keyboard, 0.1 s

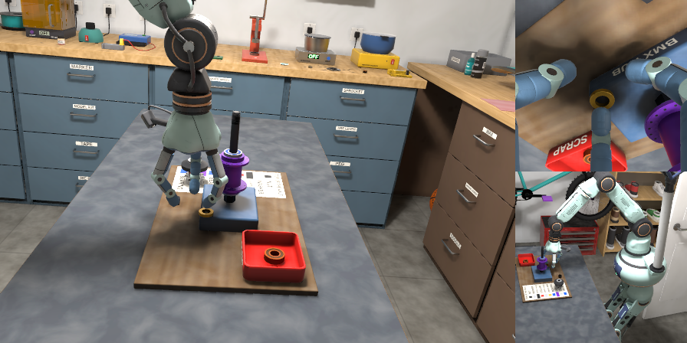R -79 345 675, 3 100 2, 86 -4 51, 46, tips 0 -31 147, 27 15 147, -27 16 146. Base. Camera 1271, 4 40 92, 100 -9 0

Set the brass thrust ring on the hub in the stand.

> d7 r2 s3 q5 j1
